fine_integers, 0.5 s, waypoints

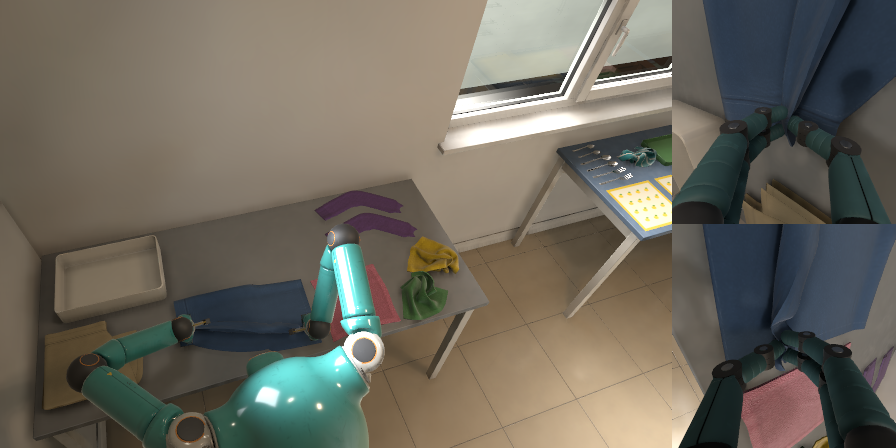R 328 -236 41, 49 -11 -86, 85 -14 50, 0, tips 0 -7 145, 12 5 145, -12 4 146. L 517 141 40, 49 -10 -87, -85 16 -50, 0, tips 0 11 144, 12 -4 147, -12 -5 147. Base. Camera -384 170 1567, 54 -36 -76, -49 -87 7
32830,-23603,4112,20548,17313,4349,0,0,-746,14459,1151,459,14531,-1152,435,14626,51654,14128,4003,-17588,21262,-5720,0,0,1142,14429,1151,-373,14677,-1151,-496,14712,0,0,0

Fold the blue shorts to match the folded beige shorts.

32656,-23505,4712,20985,17562,3896,4356,0,-3654,14548,1151,3197,14633,-1151,3469,14615,51306,14325,4603,-17665,21395,-5426,4454,0,3743,14522,1151,-3702,14660,-1151,-2958,14719,38,-6,0
